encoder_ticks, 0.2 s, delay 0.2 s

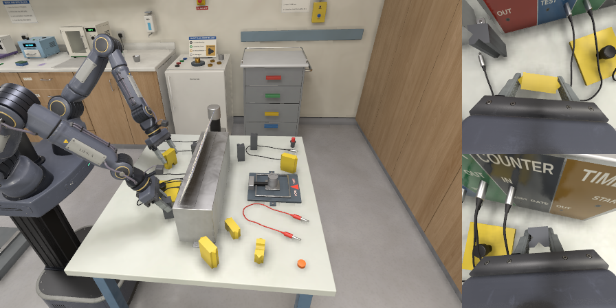R joints -3 47 -5 95 -35 11 11, 609 -170 881, 47 14 -87, 29 -96 0, 34. L joints 3 41 7 112 -96 12 67, 527 138 879, 46 -18 -87, -37 -93 0, 74. Torso joints 541. Base. Camera 930 -842 1574, -10 82 -57, 100 9 -4
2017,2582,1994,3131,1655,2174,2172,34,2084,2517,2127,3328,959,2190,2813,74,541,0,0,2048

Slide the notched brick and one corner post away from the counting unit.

1830,2580,1776,3215,1718,2100,2352,24,2075,2501,2140,3363,929,2172,2805,64,543,0,0,2048
